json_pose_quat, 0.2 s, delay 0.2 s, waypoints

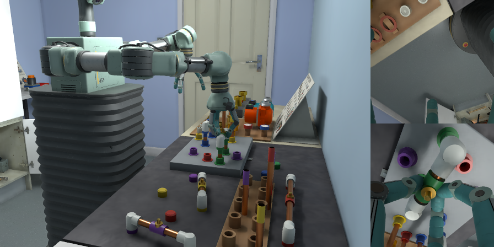R 600 -72 120, 7 2 -100, -100 -4 -7, 14, tips 0 -20 145, 6 11 141, -5 11 141. L 332 303 217, 0 0 -100, 0 -100 0, 142, tips 0 82 147, 71 -41 147, -71 -41 147. Base. Camera 857 -1140 441, -33 91 -25, 94 34 0
{"right": {"position": [0.600, -0.072, 0.120], "rotation": [0.029, -0.721, 0.692, -0.018], "gripper": 0.014, "thumb": [0.000, -0.020, 0.145], "index": [0.006, 0.011, 0.141], "middle": [-0.005, 0.011, 0.141]}, "left": {"position": [0.332, 0.303, 0.217], "rotation": [0.000, -1.000, 0.000, 0.000], "gripper": 0.142, "thumb": [0.000, 0.082, 0.147], "index": [0.071, -0.041, 0.147], "middle": [-0.071, -0.041, 0.147]}, "base": [0.000, 0.000, 0.000]}

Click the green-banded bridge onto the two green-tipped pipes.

{"right": {"position": [0.600, -0.073, 0.124], "rotation": [0.022, -0.722, 0.692, -0.014], "gripper": 0.016, "thumb": [0.000, 0.010, 0.128], "index": [-0.016, -0.009, 0.121], "middle": [0.017, -0.009, 0.121]}, "left": {"position": [0.334, 0.303, 0.216], "rotation": [0.001, -1.000, 0.000, 0.000]}}
